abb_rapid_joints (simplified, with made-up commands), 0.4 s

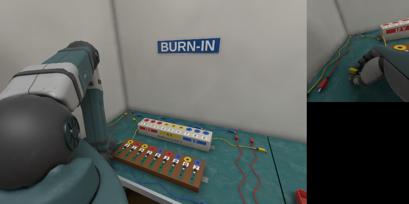R joints -54 72 125 -81 68, 308 408 12, -9 83 -56, 99 11 0, 15, tips 16 26 124, 15 68 125, 6 43 74. Torso joints 714. Base. Camera 62 -236 508, 64 66 -39, 70 -71 -6
MoveAbsJ [-54.2,72.1,124.9,-80.6,68.1], v10, fine, tool0;
g_MoveTo 14.7;
Set_thumb [15.9,25.9,124.2];
Set_index [15.3,67.6,125.2];
Set_middle [6.2,43.5,74.3];
Set_torso [713.5];
Set_base [0.0,0.0,0.0];

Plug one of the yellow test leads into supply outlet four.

MoveAbsJ [-54.2,72.3,124.6,-80.3,68.0], v10, fine, tool0;
g_MoveTo 0.0;
Set_thumb [15.0,32.0,124.4];
Set_index [15.4,61.8,125.5];
Set_middle [5.7,43.5,73.6];
